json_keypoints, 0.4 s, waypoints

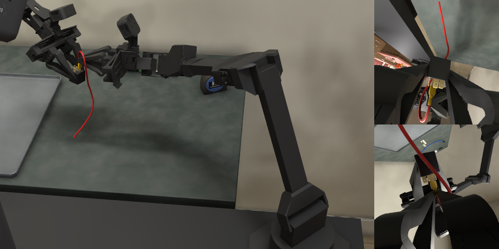R 413 45 253, 10 99 -4, -98 11 17, 5. L 411 63 212, -43 -65 -62, 89 -42 -17, 27. Camera -730 -370 1054, 75 11 -65, 13 -99 -3
{"right": {"points": [401.0, -74.7, 257.8, 425.7, 43.2, 251.2, 401.2, 45.9, 255.3]}, "left": {"points": [462.6, 141.6, 286.7, 432.3, 53.2, 207.9, 390.4, 73.0, 215.6]}}

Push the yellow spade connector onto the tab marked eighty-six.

{"right": {"points": [400.8, -73.9, 254.6, 423.8, 44.2, 248.2, 403.1, 46.5, 251.8]}, "left": {"points": [462.8, 142.2, 285.9, 430.6, 54.7, 207.3, 392.3, 72.8, 214.6]}}
